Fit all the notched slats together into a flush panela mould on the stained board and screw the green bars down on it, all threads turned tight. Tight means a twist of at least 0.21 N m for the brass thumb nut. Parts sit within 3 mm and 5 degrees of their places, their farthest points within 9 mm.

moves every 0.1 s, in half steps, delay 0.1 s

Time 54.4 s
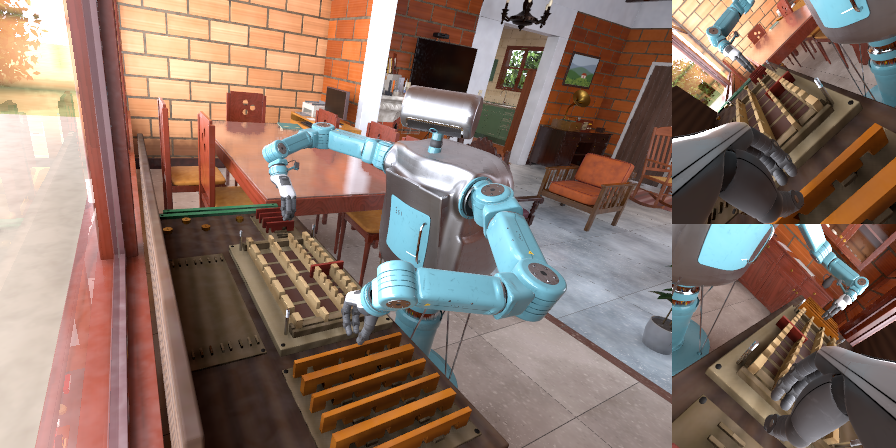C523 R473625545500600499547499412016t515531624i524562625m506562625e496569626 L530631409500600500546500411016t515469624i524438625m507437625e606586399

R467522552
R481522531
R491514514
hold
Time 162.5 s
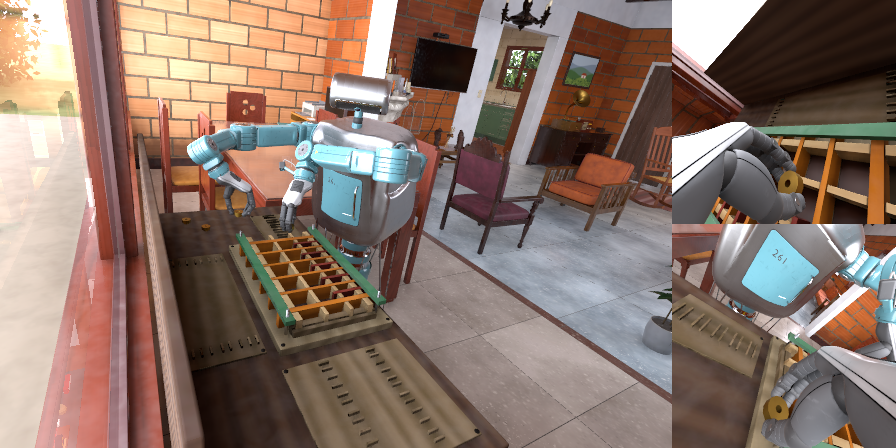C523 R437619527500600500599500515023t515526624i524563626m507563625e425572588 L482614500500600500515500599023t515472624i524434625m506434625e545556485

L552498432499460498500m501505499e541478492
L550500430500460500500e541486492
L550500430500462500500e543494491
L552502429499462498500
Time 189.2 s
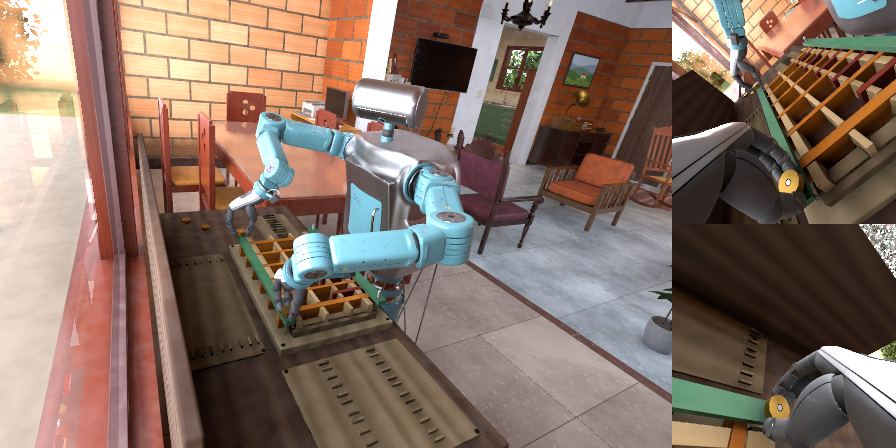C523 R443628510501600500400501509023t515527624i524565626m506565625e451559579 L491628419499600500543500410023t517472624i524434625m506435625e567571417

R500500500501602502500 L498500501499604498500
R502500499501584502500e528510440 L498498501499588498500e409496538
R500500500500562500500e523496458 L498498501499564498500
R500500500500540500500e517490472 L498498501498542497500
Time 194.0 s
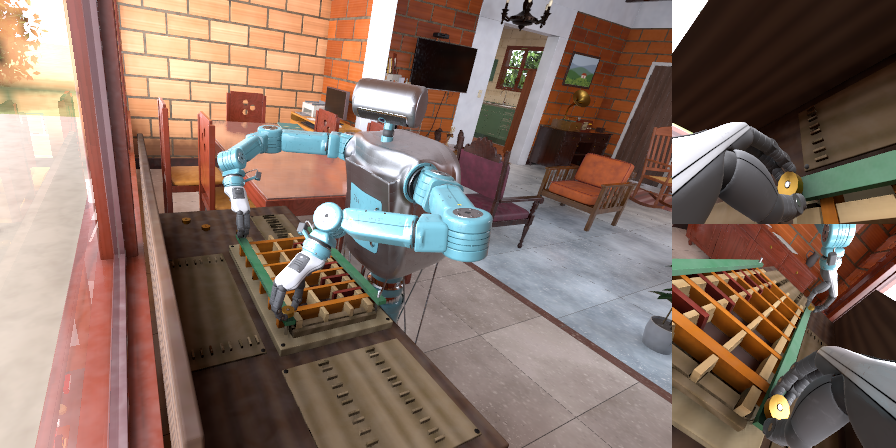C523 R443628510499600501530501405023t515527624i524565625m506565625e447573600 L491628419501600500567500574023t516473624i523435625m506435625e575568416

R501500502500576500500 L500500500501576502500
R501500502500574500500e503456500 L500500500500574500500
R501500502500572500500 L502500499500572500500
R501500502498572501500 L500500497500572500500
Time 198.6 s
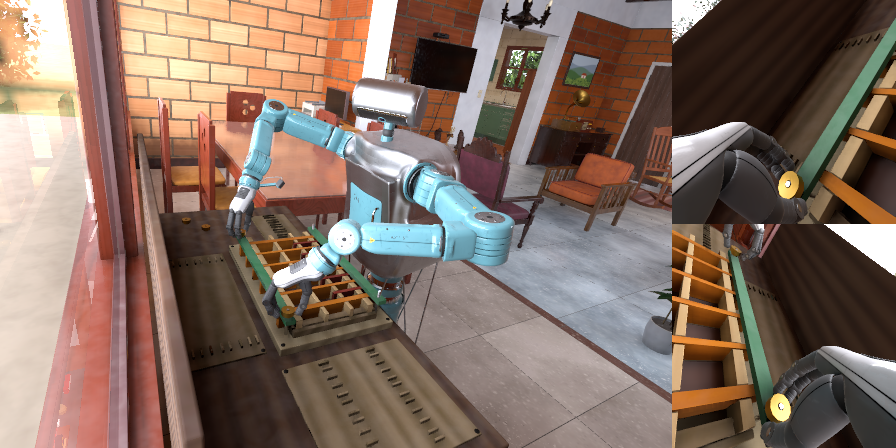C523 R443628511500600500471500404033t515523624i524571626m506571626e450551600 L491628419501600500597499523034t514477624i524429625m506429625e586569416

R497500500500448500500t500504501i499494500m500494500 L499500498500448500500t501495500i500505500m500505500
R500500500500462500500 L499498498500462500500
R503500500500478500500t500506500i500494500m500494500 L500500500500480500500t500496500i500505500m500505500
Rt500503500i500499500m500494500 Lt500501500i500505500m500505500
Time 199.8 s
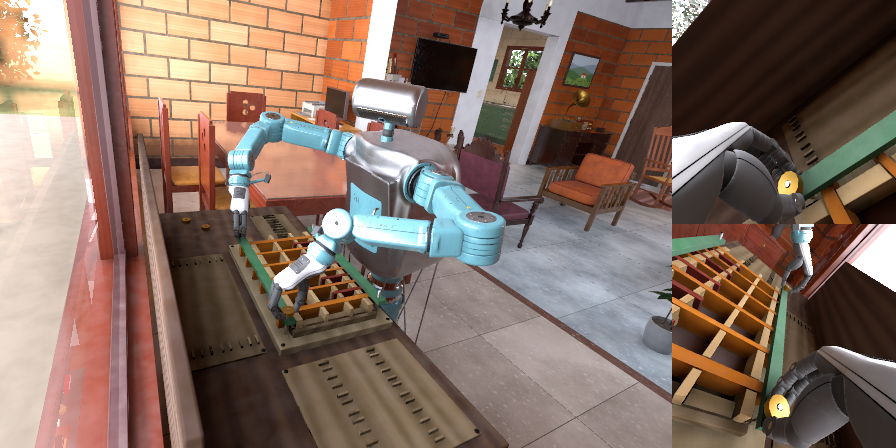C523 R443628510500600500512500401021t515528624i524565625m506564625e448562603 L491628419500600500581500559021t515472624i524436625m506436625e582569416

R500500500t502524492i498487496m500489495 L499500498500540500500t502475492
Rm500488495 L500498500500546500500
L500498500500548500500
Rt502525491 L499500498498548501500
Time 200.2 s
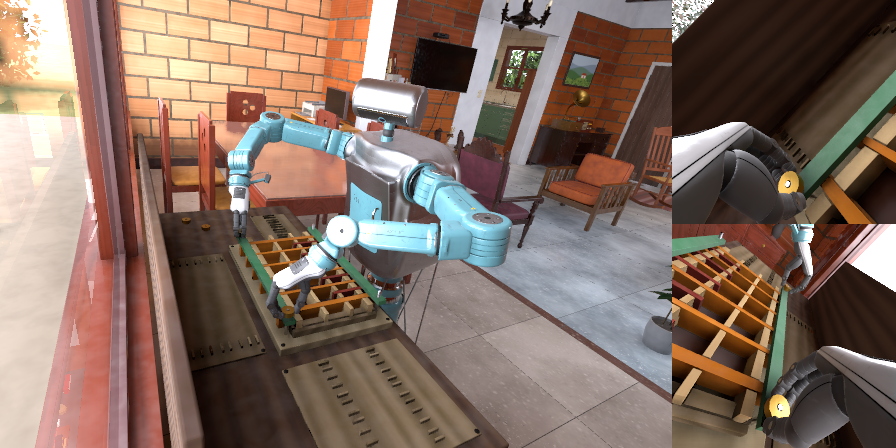C523 R443628510500600500512500401021t515528624i524564625m506564625e448562603 L491628419500600500594500534021t516472624i524436625m506436625e585569416

L499500498498546501500
Rt502526491i498486496 L499498498500546500500t500475491
L500500500500548500500
L500500500500548500500
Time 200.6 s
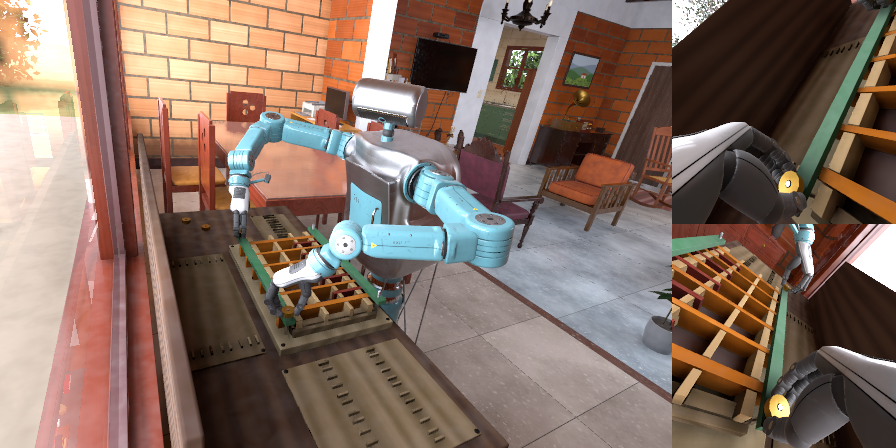C523 R443628510500600500512500401021t515528624i524564626m506564625e448562603 L491628419500600500600500501021t517472624i524436625m506437625e586570416

Ri497486495 L499500498500548500500
L499500498500548500500
L499498498500548500500
L499500498500548500500
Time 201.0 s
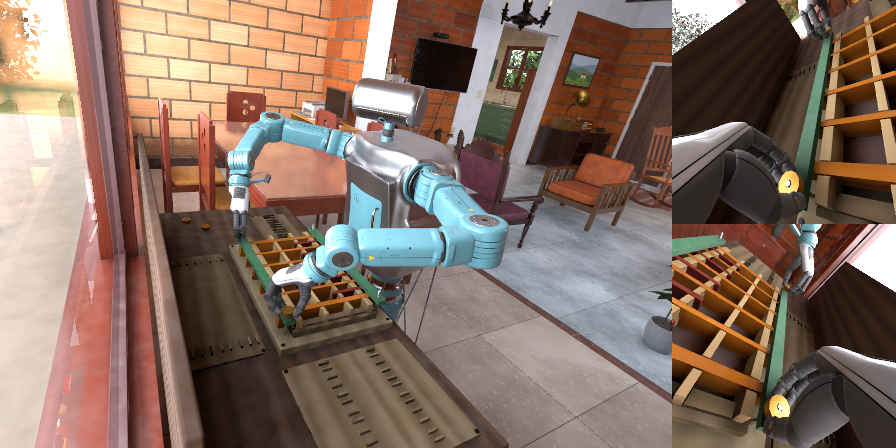C523 R443628510500600500512500401021t515528624i524564626m506564625e448562603 L491628419500600500594500466021t516472624i524436625m506437625e583571416

L499500498498548501500
L499500498498548501500t498475491m500510496
L499500498500548500500
L499500498500548500500e455500503
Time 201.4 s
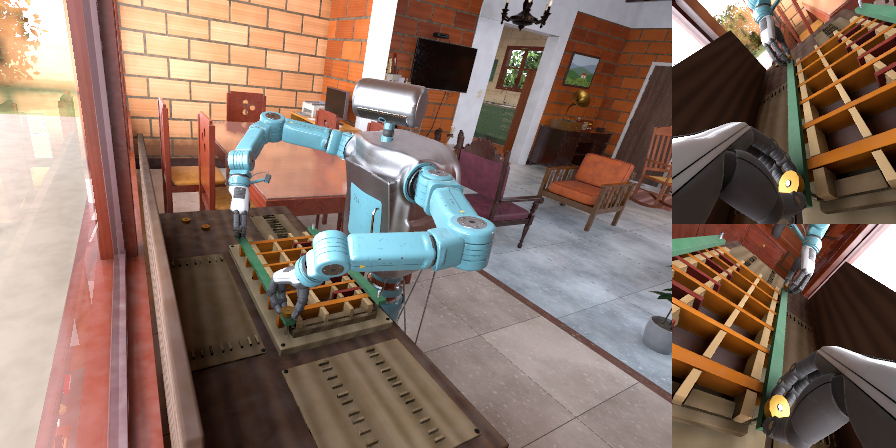C523 R443628510500600500512500401021t515528624i524564625m506564625e448562603 L491628419500600500577500436021t517472624i524436625m506436625e576573416

L497500500499548498500
L497500500499548498500
L499500498500548500500
L500500500498550501500
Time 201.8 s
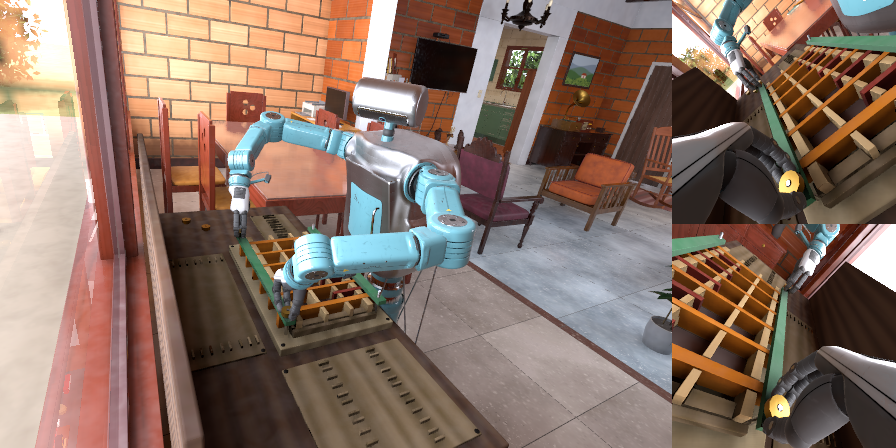C523 R443628510500600500512500401021t515528624i524564625m506564625e448562602 L491628419500600500551500414021t517472624i524435625m506436625e566573417

L498500501497550500500t496476492i498513496
L497500500499548498500
L497500500499548498500
L498500501499538498500e458494514
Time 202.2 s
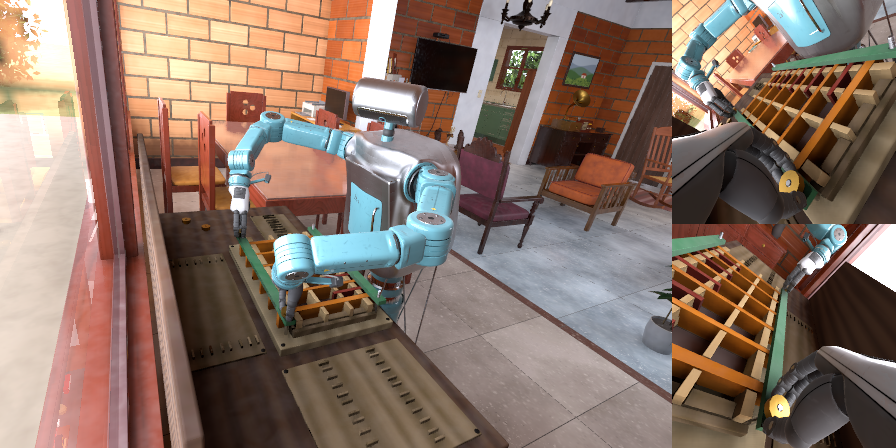C523 R443628510500600500512500401021t515528624i524564625m506564625e448562602 L491628419499600501518501402021t517471624i524435625m506436625e556574420

L500500500499526498500
L500500500499520498500
L500500500499518498500t493476491
L500500500499518498500
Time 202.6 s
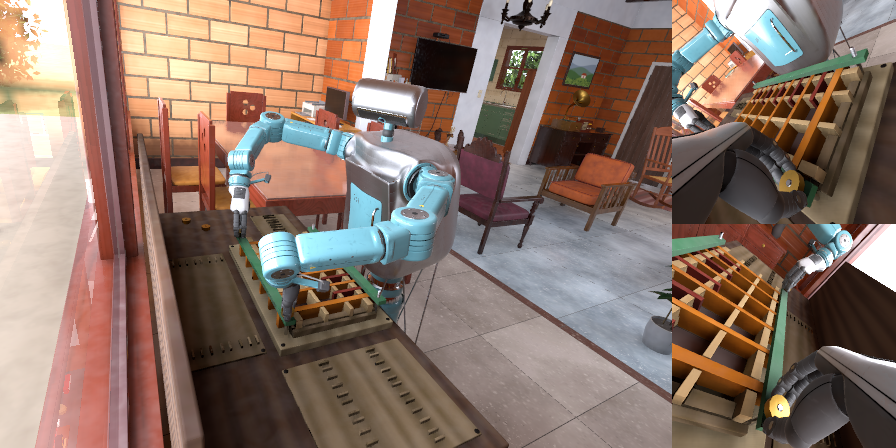C523 R443628510500600500512500401021t515528624i524564625m506564625e448562603 L491628419500600501497501400021t518471624i524435625m505437625e550574422

L500500500499518498500
L500500500498518501500
L500500500500496500500
Lt492477491m501510496
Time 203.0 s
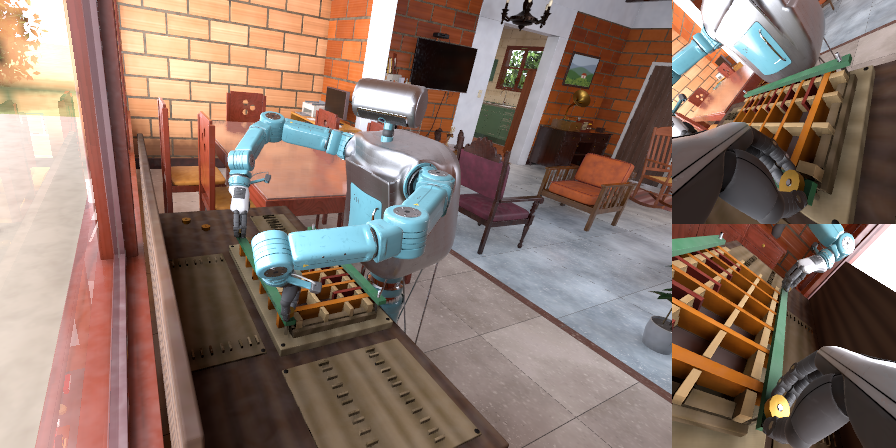C523 R443628510500600500512500401021t515528624i524564625m506564625e448562603 L491628419499600500486500401021t518471624i523434625m505437625e546574423

hold
hold
hold
R500500500500510500500
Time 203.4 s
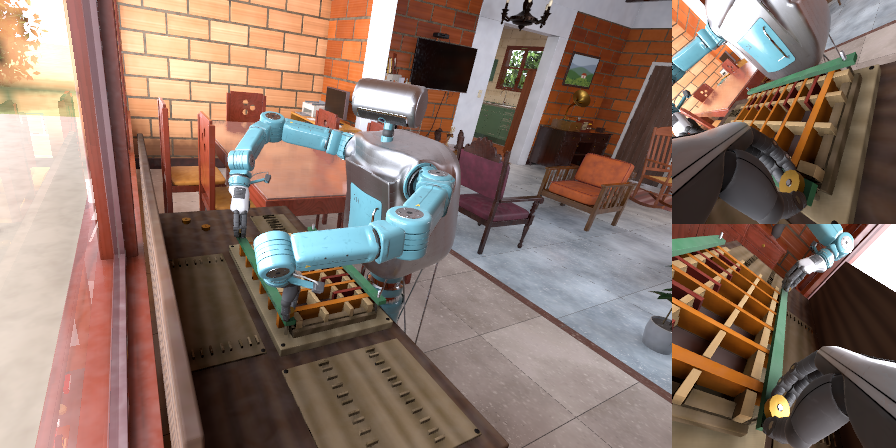C523 R443628510500600500512500401021t515528624i524564625m506564625e448562603 L491628419500600501491501400021t517471624i524434625m506436625e548574423

R500500500500520500500 Lt492477491
R500500500500532500500
R500500500500542500500
R498500501500548500500t506526491
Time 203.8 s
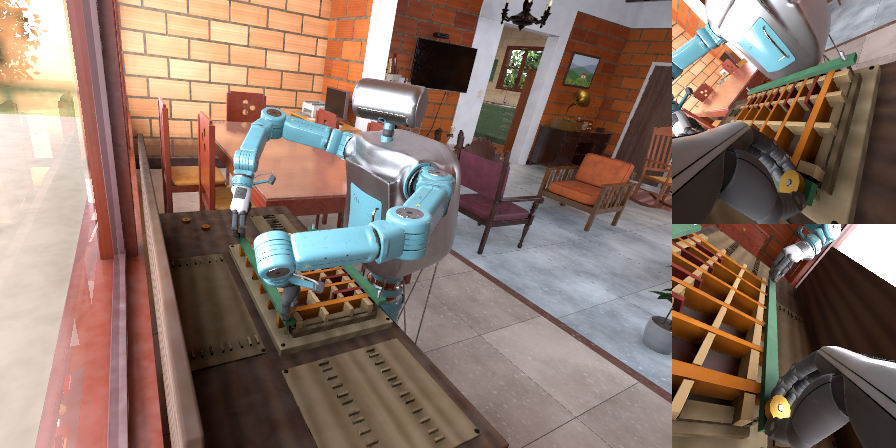C523 R443628510500600500494500400021t512529624i524564625m506565625e448559603 L491628419500600501491501400021t516471624i524434625m506436625e548574423

R498500501500548500500
R498500501500548500500
R498500501500550500500e502490486
R498500501500550500500
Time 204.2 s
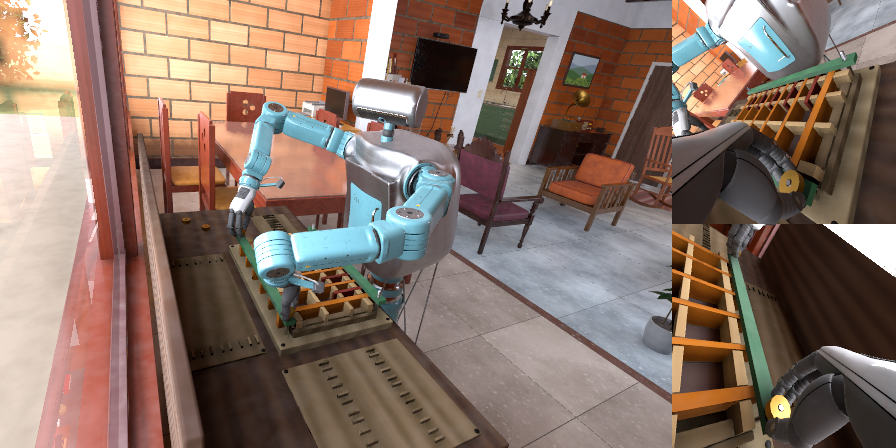C523 R443628510500600500461500408021t512529624i524564625m506565625e449554601 L491628419500600501491501400021t516471624i524434625m506436625e548574423

R498500501500546500500t508526491i497486495m500487495
R498500501500536500500 Lt491477491i499514496
R498500501500526500500
R498500501500520500500
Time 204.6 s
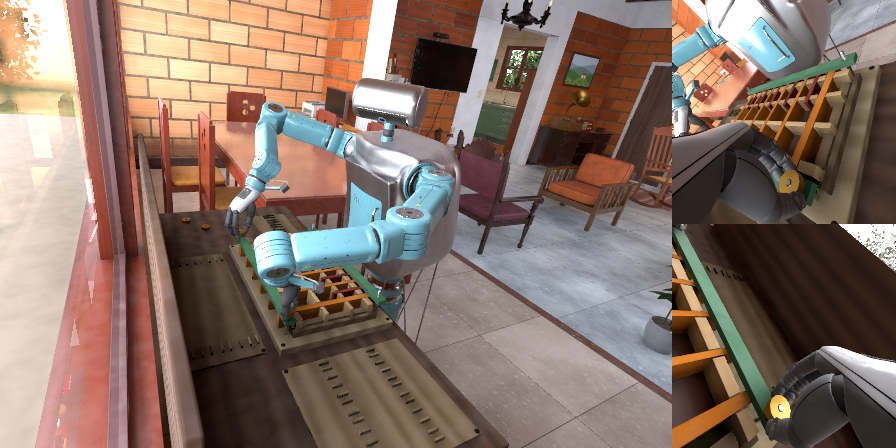C523 R443628510500600500437500423021t511529624i524564625m507565625e449554598 L491628419500600501491501400021t516471624i524435625m506436625e548574423

R498500501502518499500t510526490
R498500501502516499500
R498500501500516500500 Lt502480493
R498500501500518500500 Lt508484495i497514495
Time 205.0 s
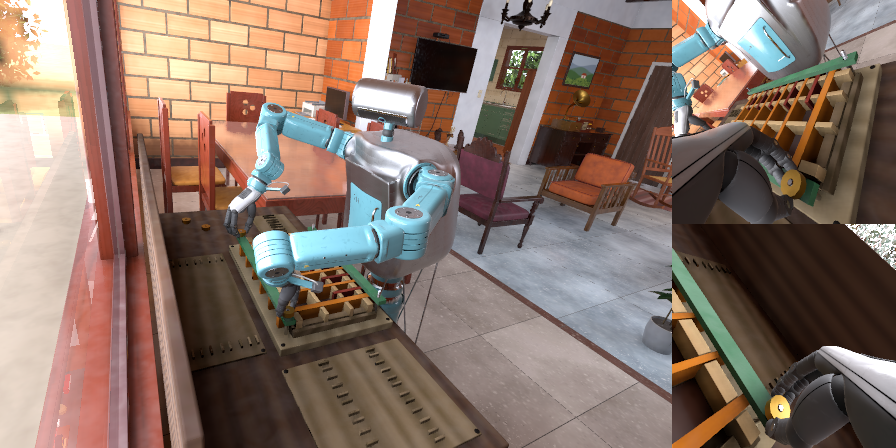C523 R443628510500600500428500431021t512528624i524564625m507565625e449554596 L490628419500600501491501400013t502465621i525436625m507438624e547574423

R498500501502518499500t511526491 Lt511486496
R498500501502518499500e502494486 Lt511486496i497514495
R498500501500518500500 Lt512485496
R500500500500518500500
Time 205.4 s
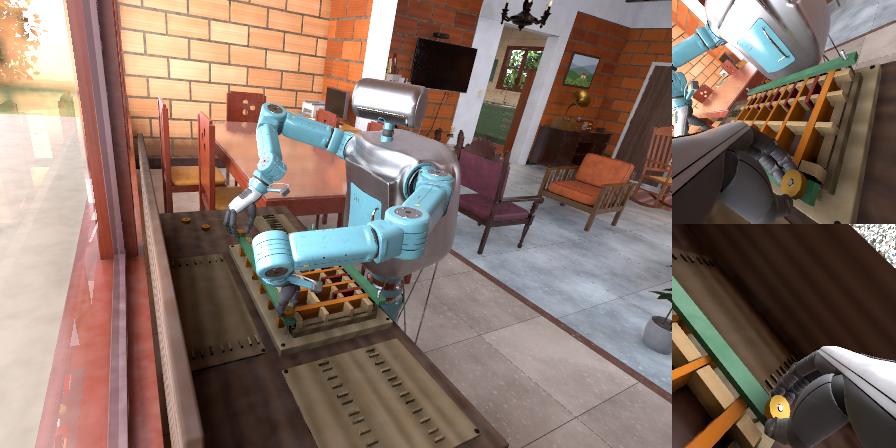C523 R443628510500600500420500439021t513528624i524564625m507565625e449554593 L490628419500600501490501400013t504466621i525436625m507439624e547574423

R501500502502518499500 Lt513484495
R500500500502518499500 Lt514483495i497515495
R500500500500518500500
R500500500500496500500t512527490i497486495m498486494 L502500499500500500500t516483495i496515495
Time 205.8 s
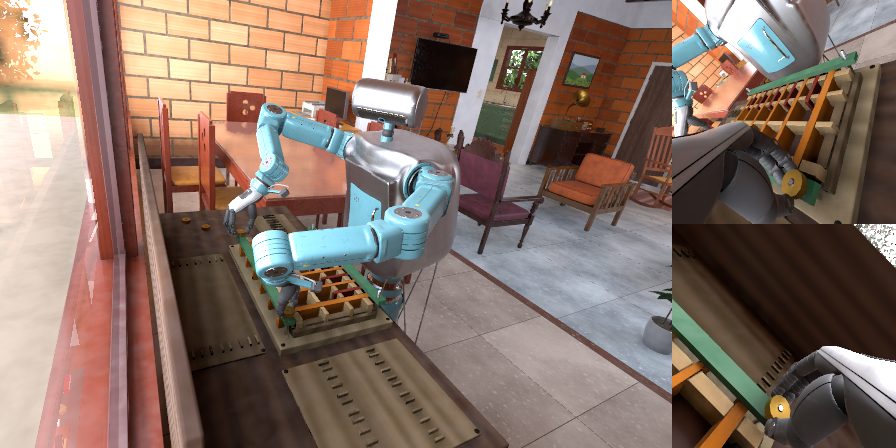C523 R443628510500600500414500449021t512528624i524563625m507565625e449554591 L490628419499600501490501401013t505466622i525436625m507439624e547574423

hold
Lt516482494i496516494
hold
Lt517481494
Rt508520494i498490497m500491496 Lt512487496i497512496m499504498
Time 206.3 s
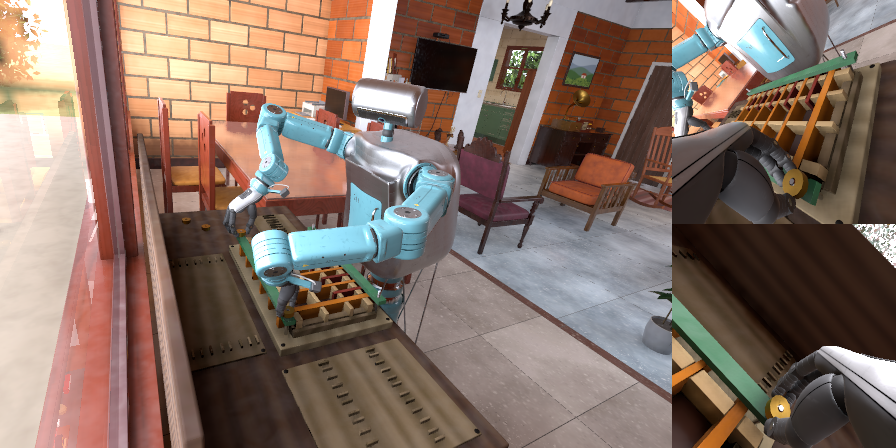C523 R443628510500600500416500446021t513528624i524563625m506564625e449554591 L490628419499600501489501401014t507467622i525436625m507441623e547574423

R500498500t502506499i499497499m500497499 L504500499t504496499i499503499m500501499
R500496500t500499500i500501500m500501500 L504498499t500501500i500499500m500499500
Rt500499500i500501500m500501500 L503496498t500501500i500498500m501498500
R501496502t501499500i500502500m500502500 Lt501502500i500498500m500498500
R503496500t501498500i500502500m500502500 Lt501502500i500498500m500498500
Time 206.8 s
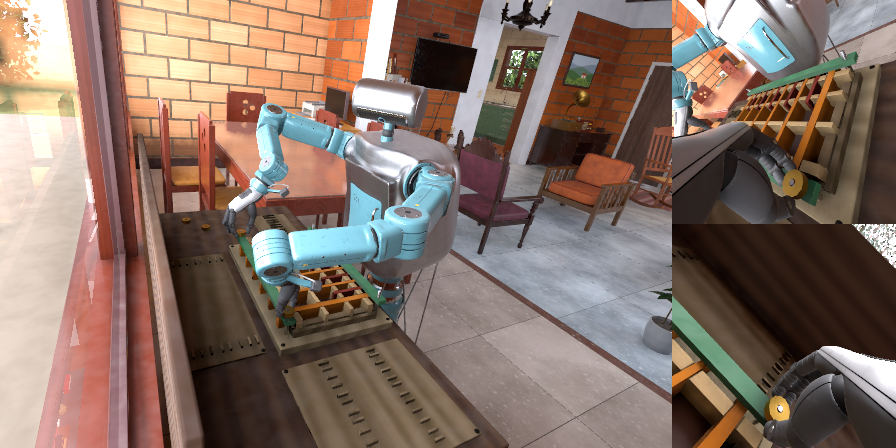C523 R443628510500600500416500446025t512525624i524565625m506566625e449554591 L490627419499600501490501401018t505469622i525433625m507438624e547574423

Rt501494500i500506500m500506500 Lt503507501i500494500m500493501
Rt502493500i500509500m500507500 Lt507512502i500492500m500487501
R500500500i500507500 Lt510513502i499494500m500488501
Rt501498500i500503500 Lt507507501m500494500
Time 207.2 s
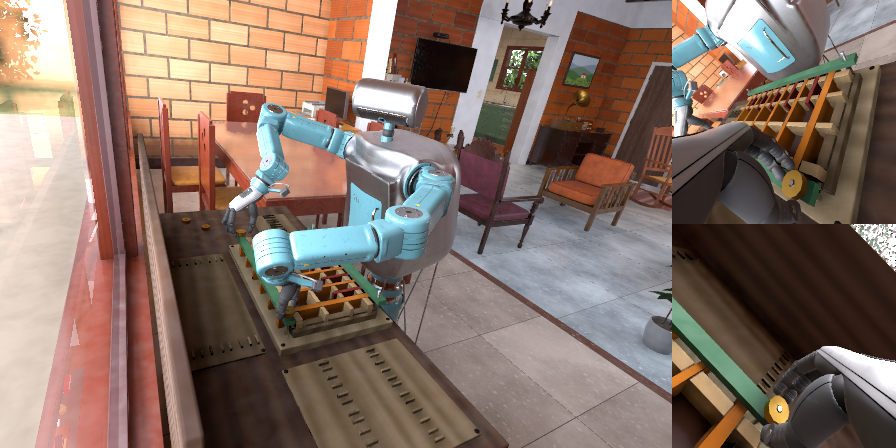C523 R443627510500600500416500446038t514520624i524573626m506572625e449554591 L490627419500600501490501400035t510477623i525427625m507429625e547574423

Rm501501500 Lt503498500i499503500m500502500
L500500500500496500500t501496500
L500500500500490500500
L500500500500486500500
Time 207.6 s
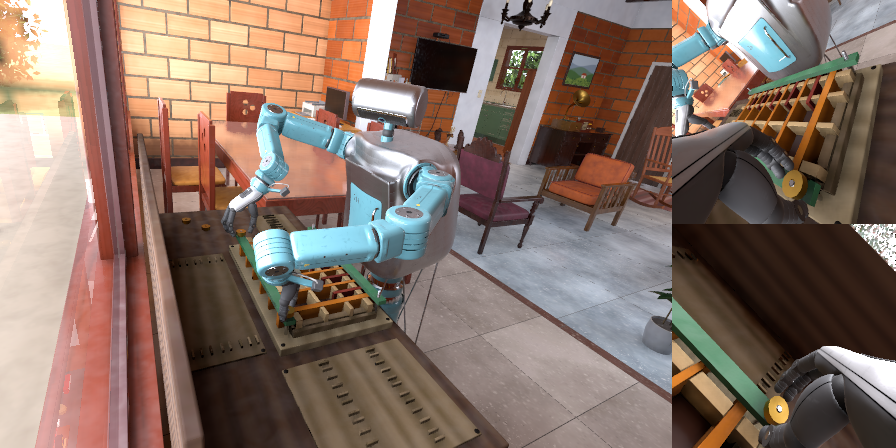C523 R443627510500600500416500446040t515519624i524574625m507574625e449554591 L490627419500600501492501400036t515479624i524428625m507428625e547574423

L501500502500478500500
L500500500500458500500
L502500499500438500500
L503500498500418500500e589494476
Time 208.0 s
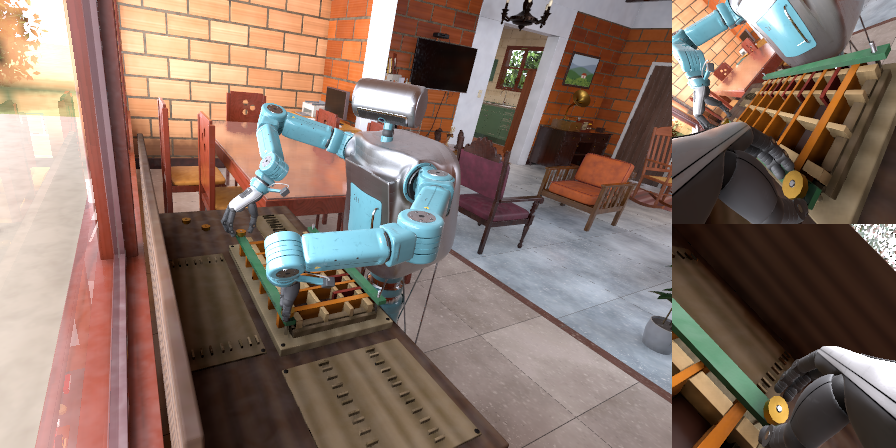C523 R443627510500600500416500446040t515519624i524574625m507574625e449554591 L490627419500600500516500401035t515478624i523429625m507429625e553574420

L504500499500406500500
L503500500502402499500
L503500500500404500500
L502500499501408502500
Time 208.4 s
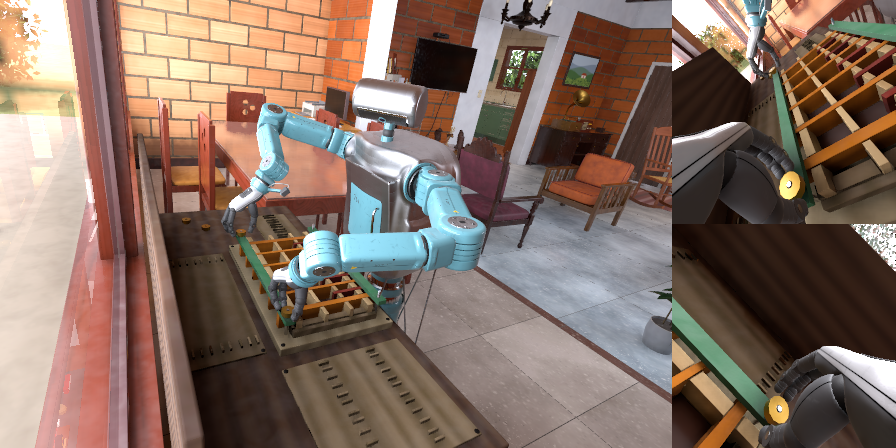C523 R443627510500600500416500446040t515519624i524574625m507574625e449554591 L491628419501600500568499427035t515478624i523429625m507429625e572573416

L503500500501412502500
L501500502500418500500e537484503
L501500502500426500500i500502500m500501500
L500500500501442502500t500496500i500505500m500504500
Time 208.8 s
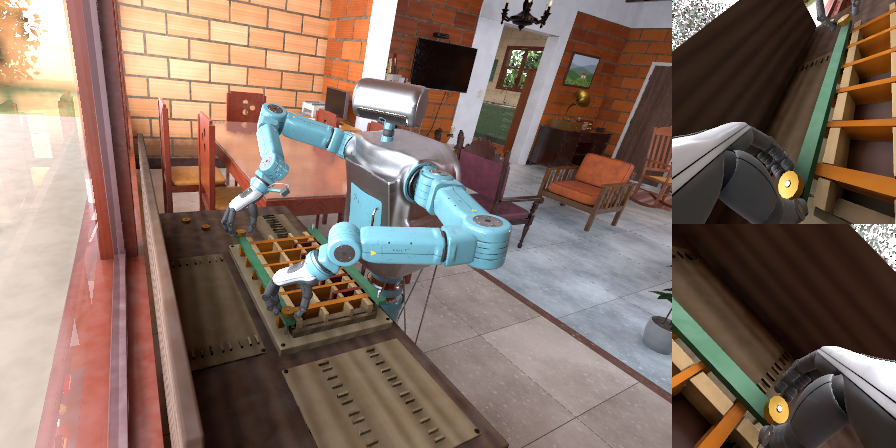C523 R443627510500600500416500446040t515519624i524574625m507574625e449554591 L491628419501600499599499489034t515478624i523429625m507429625e585571416

L500502500501458502500i500505500
L499500498500478500500t500496500i500505500m500504500
L499498498500492500500t500496500i500505500m500504500
Li500501500m500504500
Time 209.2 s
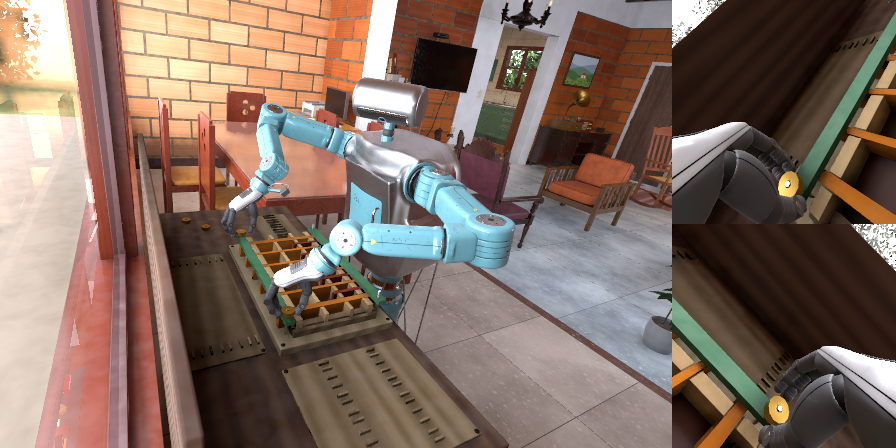C523 R443627510500600500416500446040t515519624i524574625m507574625e449554591 L491628419500600500599500515026t515475624i524434626m507433625e587570417

Lt500501500m500505500
Lt500493499i499505499m499503499
Lt501483495i499510497m499506497
Lt502481495i499511497m499507497
Lt502481495i499511497m500508497
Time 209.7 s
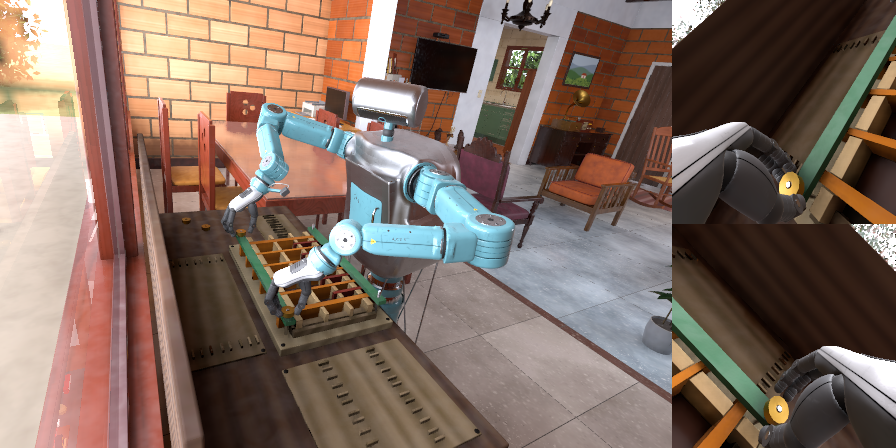C523 R443627510500600500416500446040t515519624i524574625m507574625e450554591 L491628419500600500599500515022t515472624i524436625m506435625e587570417

hold
L500500500500508500500
L500500500500518500500
L500500500500530500500
L500500500500540500500t501481494i498512496m499508497
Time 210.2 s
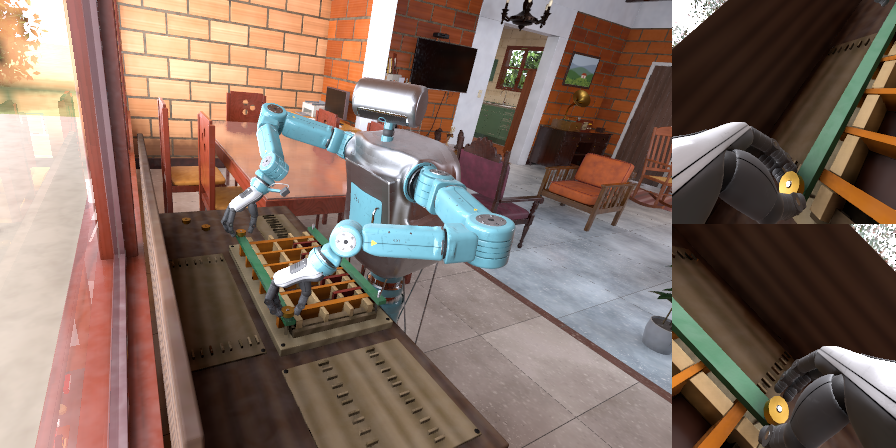C523 R443627510500600500416500446040t515519624i524574625m507574625e450554591 L491628419500600500600500509022t516472624i525436626m506435625e587570417

L501502502500546500500t499479493i497513496m499509496
L501500502500548500500t498476492i497515495m500510496
L501500502500550500500t497475491
L501500502500548500500t495476491i498516494
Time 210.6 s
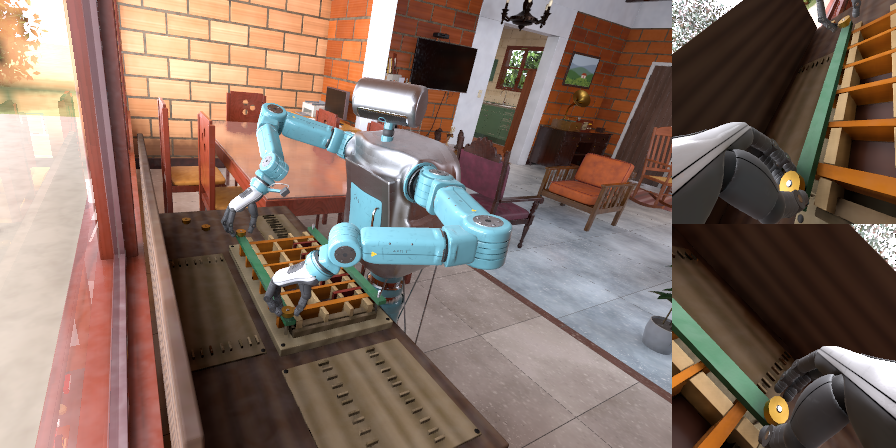C523 R443627510500600500416500446040t515519624i524574625m507574625e449554591 L491628419500600500598500478021t521472624i523435626m505437624e585571416

L502500503500540500500t492476491
L500500500500526500500
L502500499500520500500t490477492i498514496m500510496
L502500499499518498500e487494500
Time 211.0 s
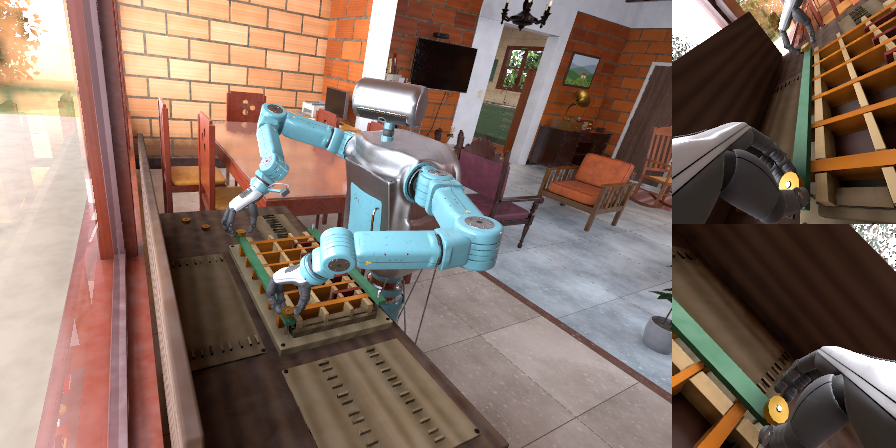C523 R443627510500600500416500446040t515519624i524574625m507574625e450554591 L491628419500600500589501454019t523471624i523437625m506437625e581572416

L500500500500498500500t488477491
hold
hold
Lt487477491i499514495
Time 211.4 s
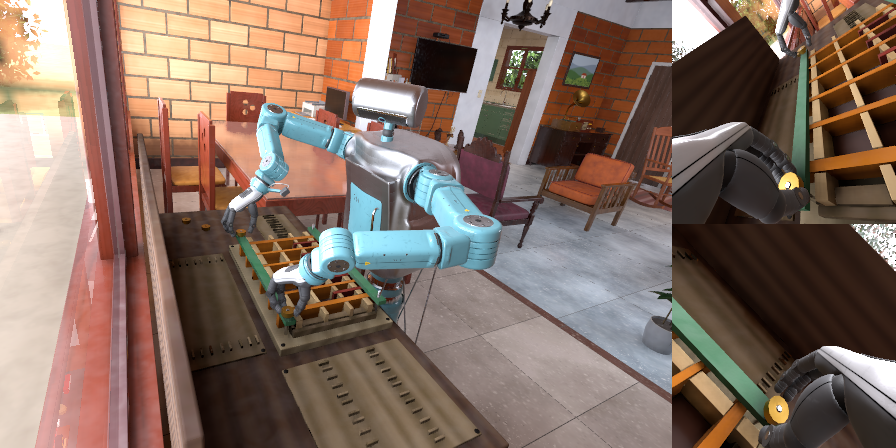C523 R443627510500600500416500446040t515519624i524574625m507574625e449554591 L491628419499600501587501451019t522471624i523437626m505436625e580571416

hold
Lt488480493i499512496m500509497
Lt494492498i499504499m500504499
R500498500 L499498498t500501500i499499500m500499500
Lt500501500i499498500
R500496500 L500496500t499502500i499498500m500498500
R500482500 L500482500t499502500i500498500m500498500
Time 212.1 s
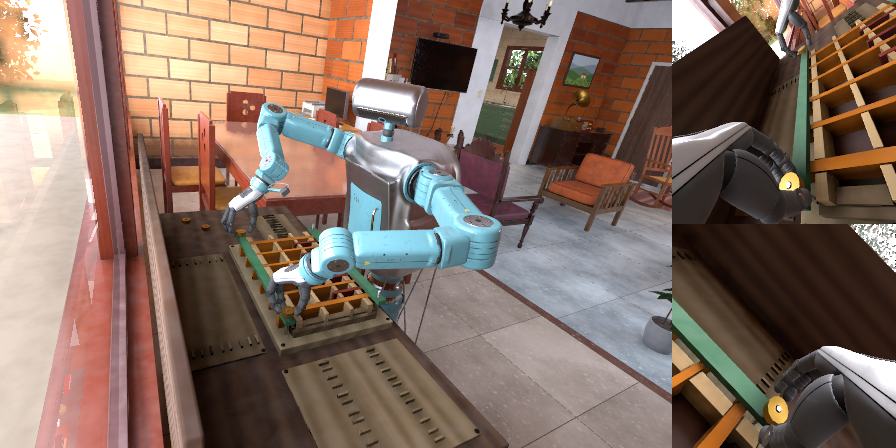C523 R443627510500600500416500446040t515519624i524574625m507574625e449553591 L491627419500600501587501451023t524473624i523435626m505435625e580571416

R496466501 L500466500t498504500i500496500m500496500
R472460509500496500500 L501444502500492500500t495507500i500493500m501493500
R439464518500494500500 L501428504500480500500t494505500
R415476526500492500500e500494547 L500430507500464500500
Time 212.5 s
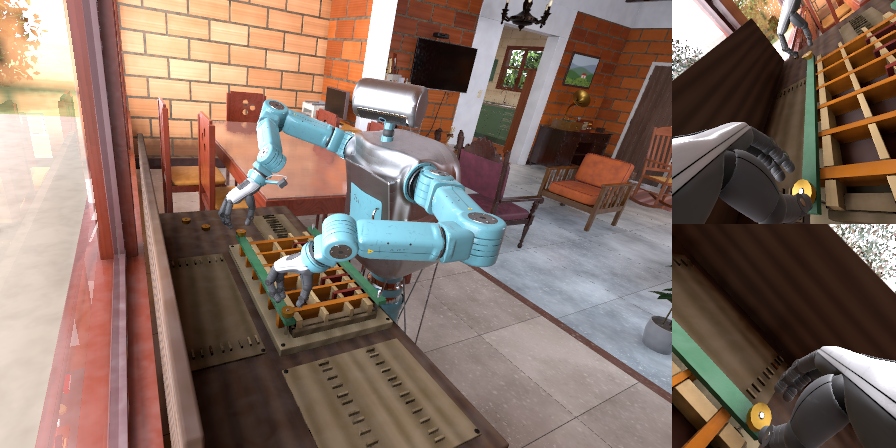C523 R439620511500600500417500445040t515519624i524574625m507574625e450551594 L491618419499600500589501455034t520478624i523429626m506429625e581570416

R404488529500490500500e499502543 L500444510500450497500t497500500i501499499
R401500531500490500500e498512534 L501462512500444497500t498500500
R401512531500490500500 L501476512500442500500
R403524530501490502500 L501486512500442500500
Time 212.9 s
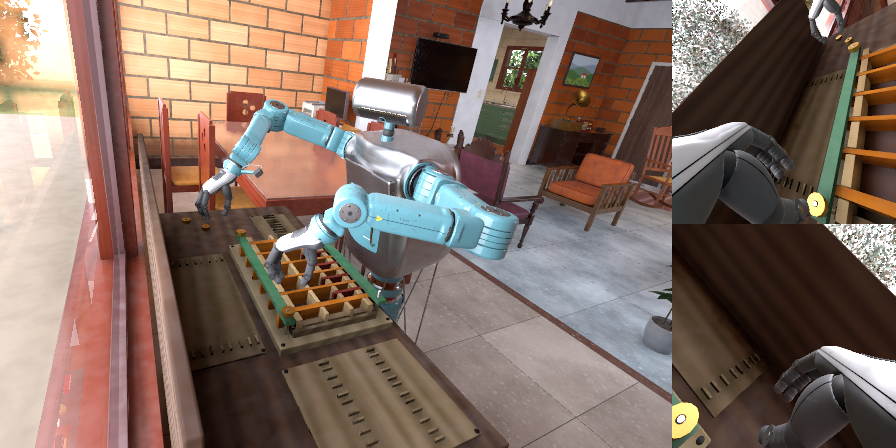C523 R419618518501600500420501439040t515519624i524574625m507574625e450552602 L491608421501600500599499489037t516479624i524427625m506427625e586566417

R407536529501490502500 L501496512502442499500
R419548525498490501500 L500508510500444500500
R435560520498492501500 L500516510500448500500
R460556513 L502522509500462500500
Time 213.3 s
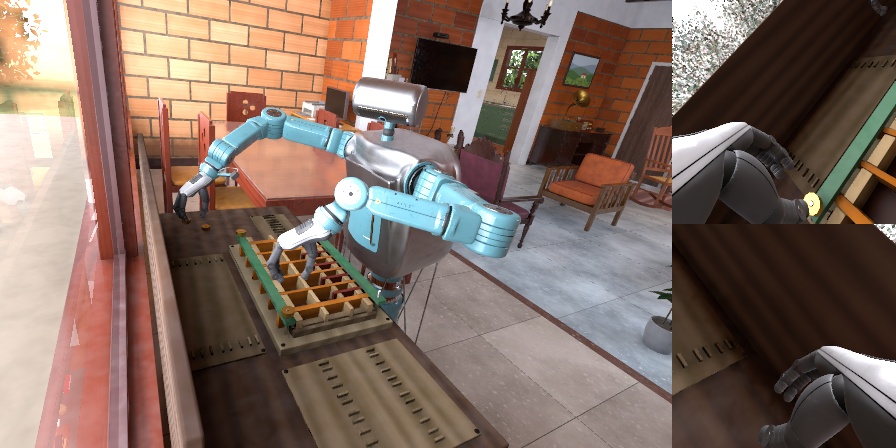C523 R401627524501600500425500434040t515519624i524574625m507574625e448559604 L492608423500600499595500530037t515479624i524427625m506427625e586565417

R482544503501498502500e497522490 L501526504500476500500
R496526501e498504491 L501520502500488500500
Re499500496
hold
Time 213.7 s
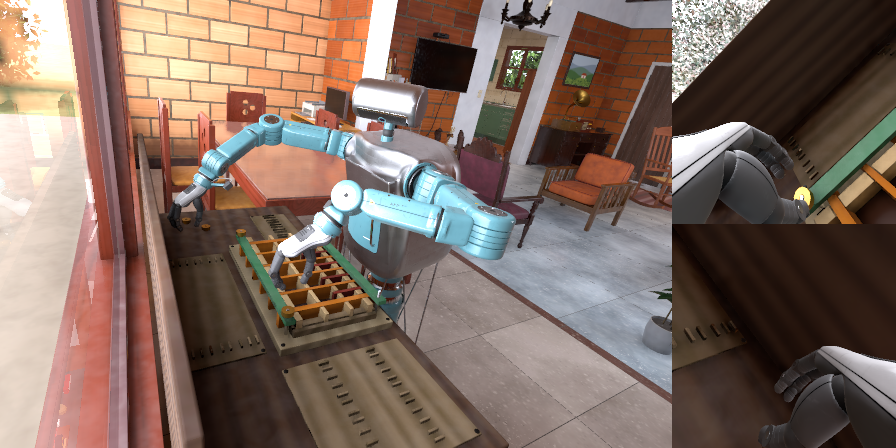C523 R397635525500600500426500433040t515519624i524574625m507574625e448565602 L492612424500600500589500545037t515479624i524427625m506427625e584566416

L500500500
L500502500
B499494500
B498481501
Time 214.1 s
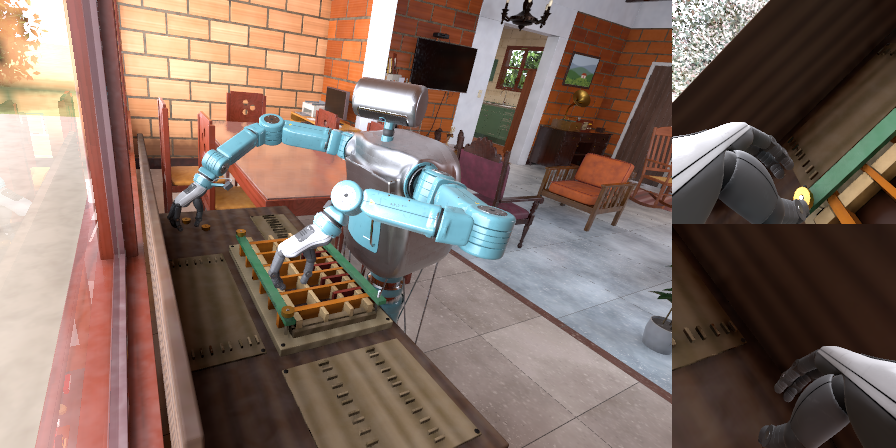C523 R397635525500600500426500433040t515519624i524574625m507574625e448565602 L492612425500600500589500545037t515479624i524427625m506427625e584566416

B498465502
L496498505500500500500 B497453502
B496446502
B496445502
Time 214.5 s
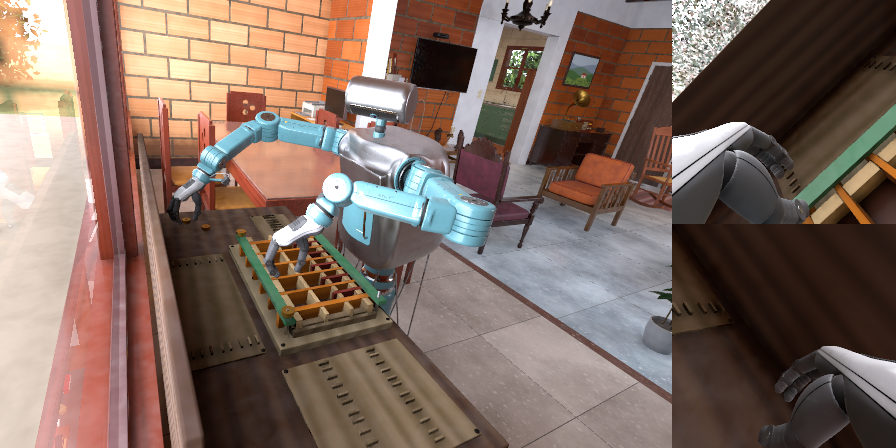C523 R390635539500600501426500432040t515519624i524574625m507574625e442564614 L486612439500600500589500545037t515479624i524427625m506427625e580566429

B496449502
L500500500 B496458502
B497471502
B499486501
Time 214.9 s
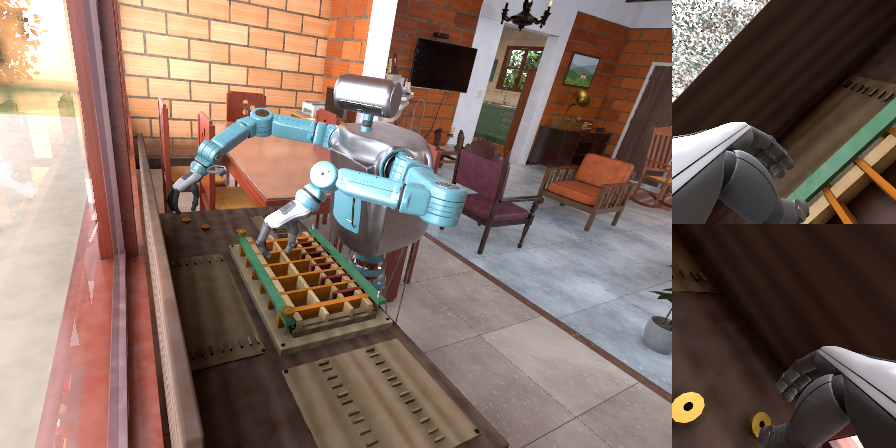C523 R382635558500600500427500432040t515519624i524574625m507574625e433565634 L478612459500600500589500546037t515479624i524427625m506427625e572566450

hold
hold
hold
hold
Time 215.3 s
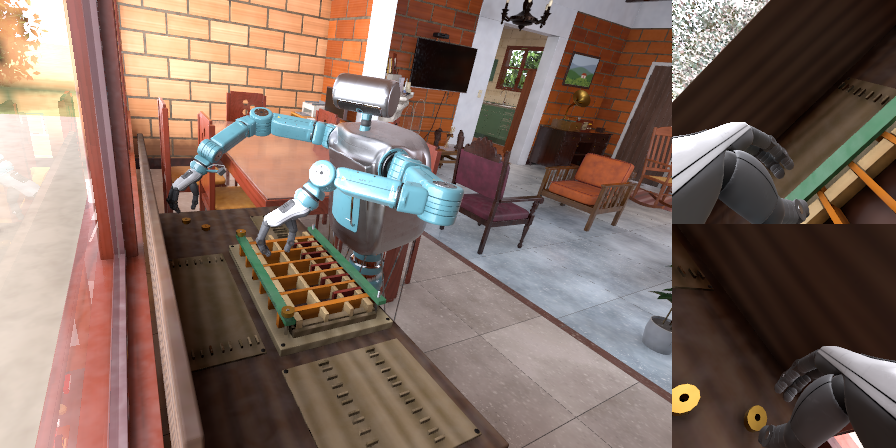C523 R382635559500600500427500432040t515519624i524574625m507574625e432565637 L478612460500600500589500546037t515479624i524427625m506427625e571566453

hold
hold
R502514499
R503528498 L498500504t500501500i500498500m500499500
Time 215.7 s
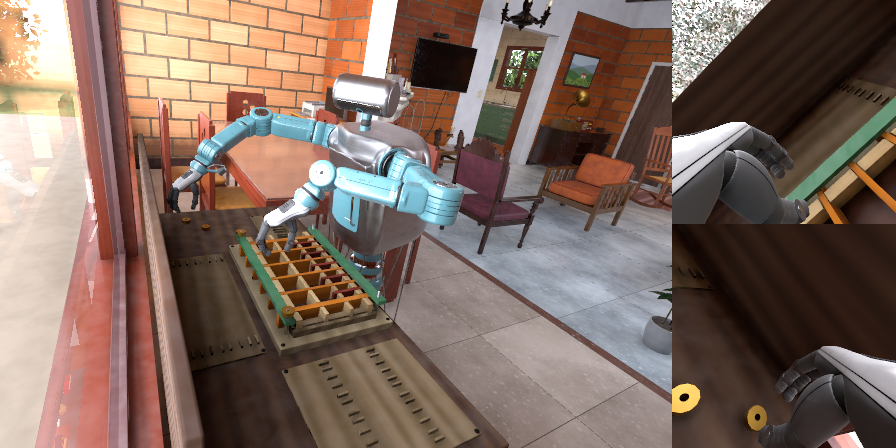C523 R382635559500600500427500432040t515519624i524574625m507574625e432565637 L478612460500600500589500546037t515479624i524427625m506427625e571566453

R504540499 L486500515500502500500
R503542498t500503500i500497500m500497500 L472498533
R502538499t500506500i500495500m500495500 L455498553500504500500
R500528500i500495500m500495500 L442498570500506500500
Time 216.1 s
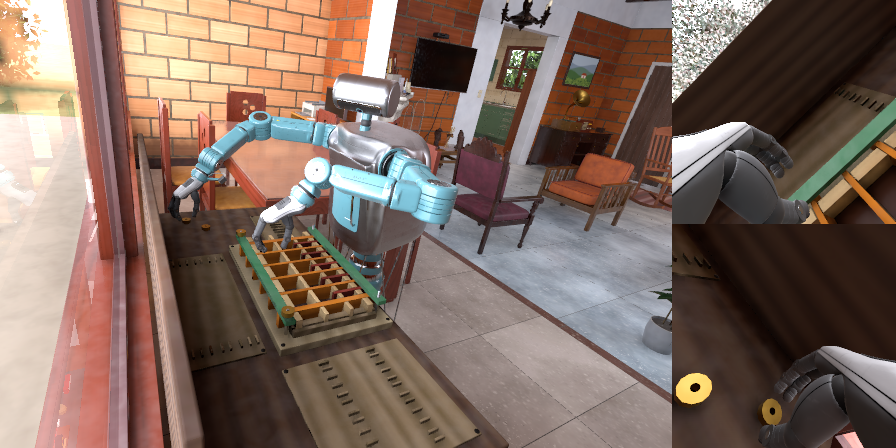C523 R383644558500600500427500432038t515520624i524573625m507573626e431568635 L474612465500600500589500545039t515480624i524425625m506426625e567565453

R501516502t500505500i500495500m500494500 L432498580500506500500
Rt500504500i500495500m500494500 L428496584500506500500e404482514
R500500500t500504500i500495500m500494500 L427498586500508500500
Rt500499500i500494500m500499500 L429498585500508500500
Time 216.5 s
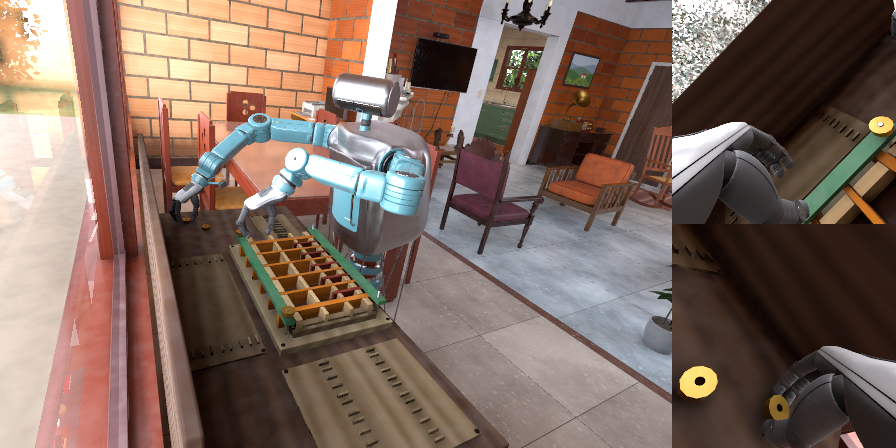C523 R383646558500600500427500432026t515526625i524567626m507566626e431571635 L459611482500600500591500541040t515480624i524425625m506426625e548563454

Rt500502499i500499499m500498499 L429500585500508500500
Rt501507498i499498499m500497498 L429500585501506502500e408492543
Rt501512497i499498499m499495498 L429502585501506502500e411490551
R500496500t501509499m499496499 L429502585501508502500
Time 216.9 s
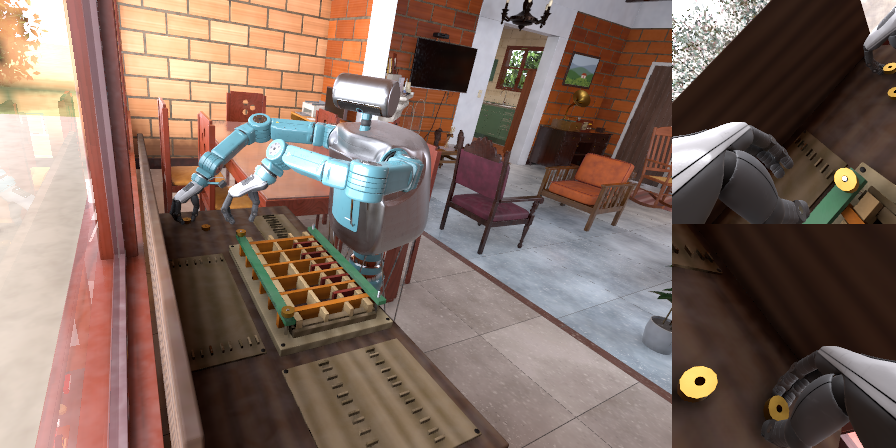C523 R383646558500600500427500432025t515525624i524565625m507565625e431571635 L446611498501600500593499536040t515480624i524425625m506426625e527561462

R500482500t501508499 L429504585498508501500
R500462500i500496499 L429508585498508501500
R501438504500502500500t500508498e502462516 L429510585501506502500
R504420512t500509498i499495499e503452525 L429514585501506502500
